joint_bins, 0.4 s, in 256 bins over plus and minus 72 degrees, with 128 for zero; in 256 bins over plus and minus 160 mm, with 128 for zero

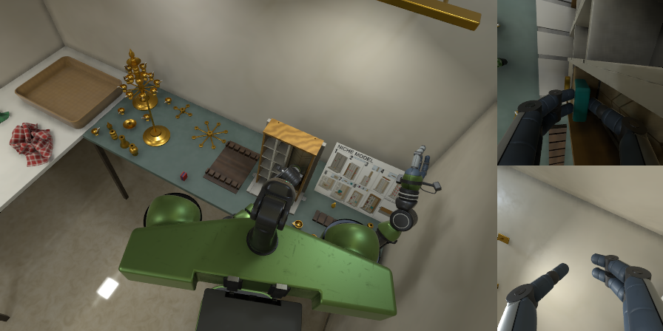R joints 51 10 135 93 -36 88, 499 -526 1446, 91 -38 16, -5 -51 -86, 33, tips 0 -25 145, 12 24 147, -12 24 147. L joints -38 25 76 -20 -52 -156, 617 -150 954, 21 -6 -98, 92 -33 22, 16, tips 0 18 145, 12 -15 146, -12 -16 146. Torso joints 709. Base. Camera -217 35 2276, 56 2 -83, 14 -99 6

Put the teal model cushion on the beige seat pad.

128 128 128 128 128 128 67 128 128 128 128 128 128 128 128 128 128 128 129 128 127 128 45 128 136 130 128 121 129 128 122 129 128 128 128 128
